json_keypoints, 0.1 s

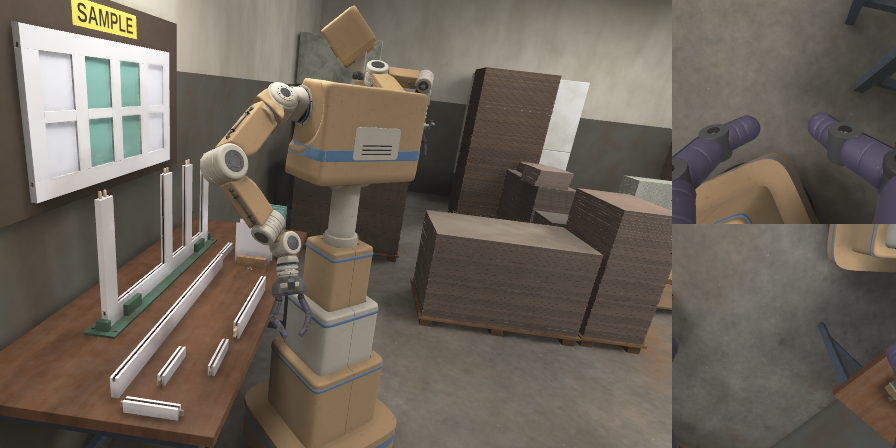R 170 -497 1228, 0 0 -100, 0 100 0, 126, tips 0 -74 146, 0 74 147. L -286 367 828, -49 11 -87, 38 92 -9, 29, tips 0 23 146, 0 -23 147. Base. Camera -1103 927 1453, 74 -60 -30, -60 -79 11
{"right": {"points": [170.0, -497.1, 1347.5, 169.8, -570.1, 1227.5, 169.7, -424.0, 1227.6], "thumb": [0.0, -74.4, 146.1], "index": [0.0, 73.6, 146.7]}, "left": {"points": [-227.4, 353.4, 931.7, -276.4, 389.3, 825.3, -295.0, 344.0, 829.9], "thumb": [0.0, 23.1, 145.9], "index": [0.0, -22.7, 146.6]}, "base": [0.0, 0.0, 0.000]}

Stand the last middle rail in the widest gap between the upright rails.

{"right": {"points": [167.8, -495.5, 1348.4, 167.7, -568.6, 1228.5, 167.6, -422.5, 1228.4]}, "left": {"points": [-228.9, 354.5, 930.7, -277.8, 390.5, 824.3, -296.5, 345.0, 829.0], "thumb": [0.0, 23.3, 146.0], "index": [0.0, -22.2, 146.7]}, "base": [3.7, -2.6, -0.011]}
